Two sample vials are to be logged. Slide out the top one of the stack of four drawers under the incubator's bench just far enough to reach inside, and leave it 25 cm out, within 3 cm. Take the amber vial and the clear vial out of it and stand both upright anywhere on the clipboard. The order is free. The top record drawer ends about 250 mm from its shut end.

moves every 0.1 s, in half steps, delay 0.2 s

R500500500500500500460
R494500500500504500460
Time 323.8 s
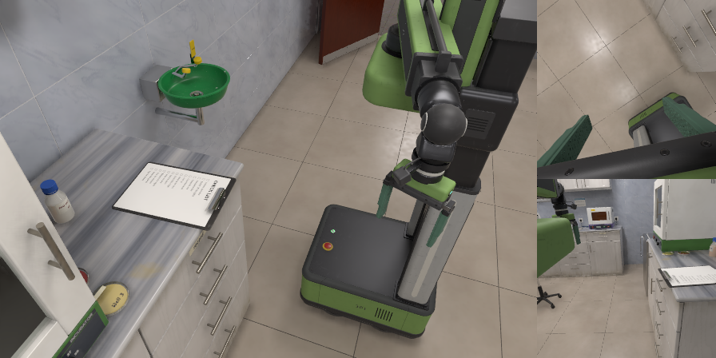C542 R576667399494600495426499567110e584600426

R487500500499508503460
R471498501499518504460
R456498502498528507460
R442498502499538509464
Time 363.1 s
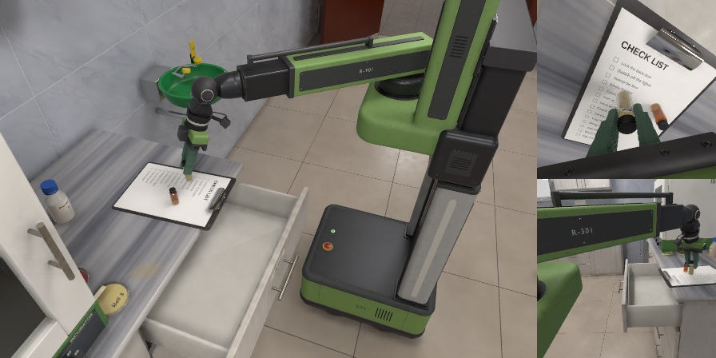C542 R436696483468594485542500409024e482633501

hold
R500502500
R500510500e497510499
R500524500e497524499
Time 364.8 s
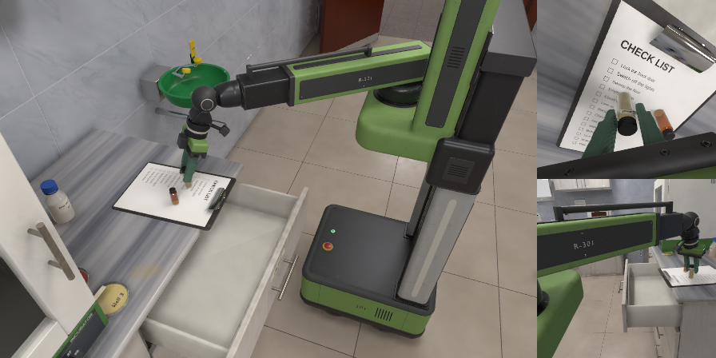C542 R435702482468593485541500409038e481640500

R501498502
R508498506499500503500
R522494510499500504500
R542492520496500508500
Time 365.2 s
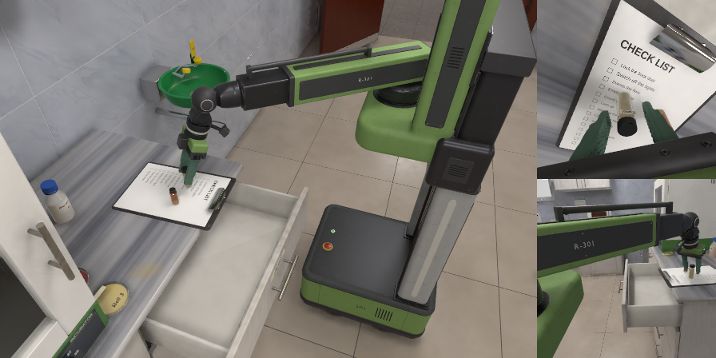C542 R435702482468593485541500409050e481640500

R559488527495500510500
R573488535495500510500
R573488535495500510500
R560492529496500508500
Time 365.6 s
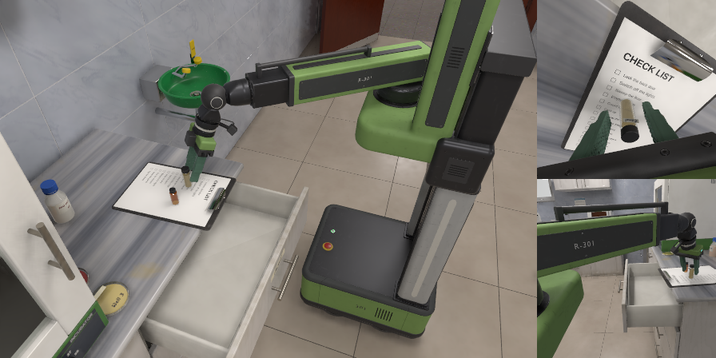C542 R441701485464592484541500409050e489640504

R540496518
R520498508
hold
hold
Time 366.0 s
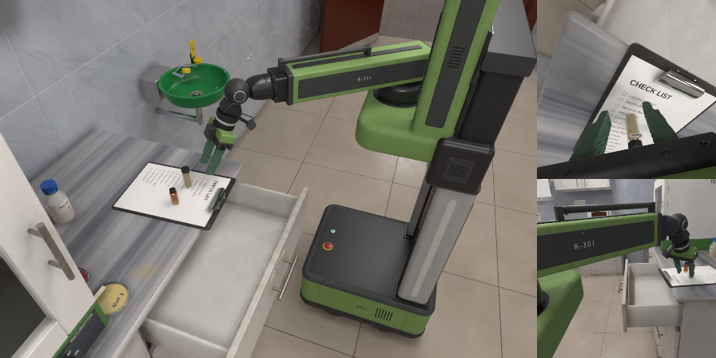C542 R452699490459589481541500409050e503639510

R500500500
R500494500
R500480500e502480499
R500460500e503462501
R501442502e507450502
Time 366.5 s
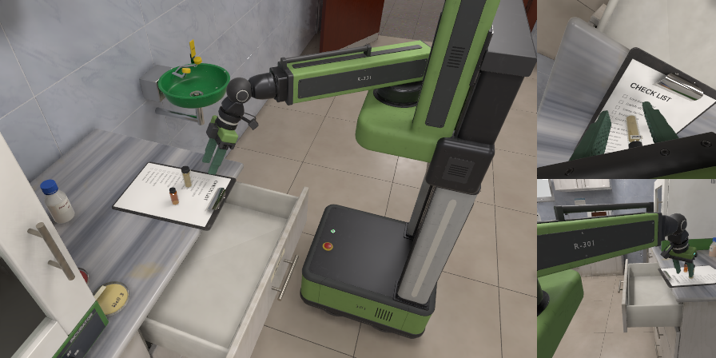C542 R453699490459589481541500409050e504639510

R501432502e509444503
R500430500e509444503
R500436500e504444501
R500448500501500497500e495444497
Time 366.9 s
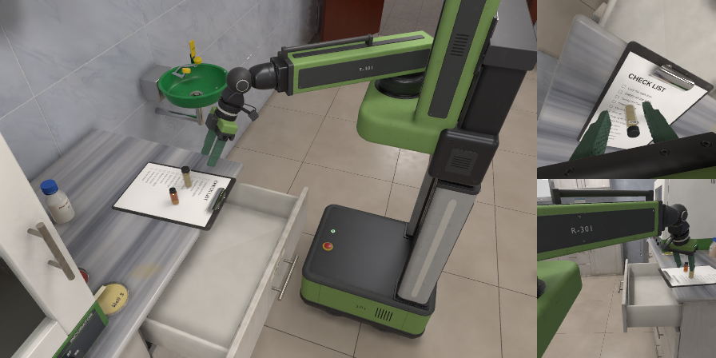C542 R453690491458589481541500409050e505632511

R500466500e494464496
hold
hold
hold
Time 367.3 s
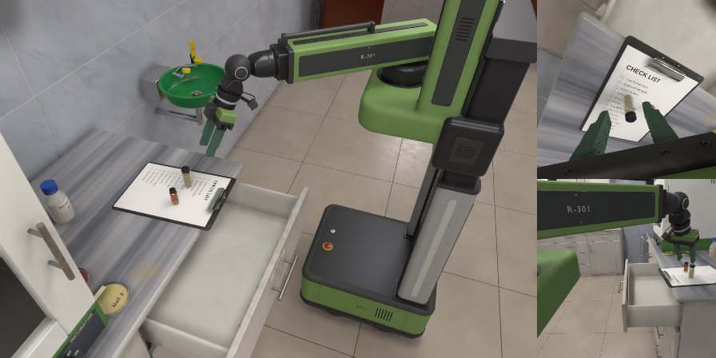C542 R453682490459589481541500409050e504622510

hold
hold
hold
hold
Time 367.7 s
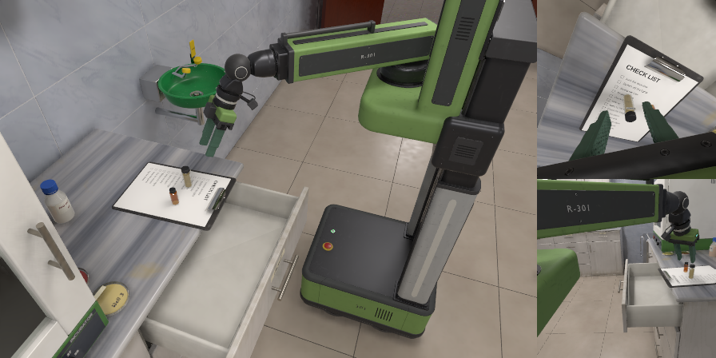C542 R453682490459589481541500409050e504622510

hold
hold
hold
hold
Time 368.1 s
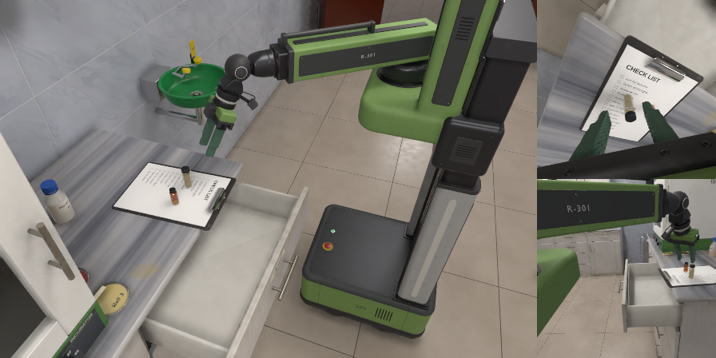C542 R453682490459589481541500409050e504622510

done
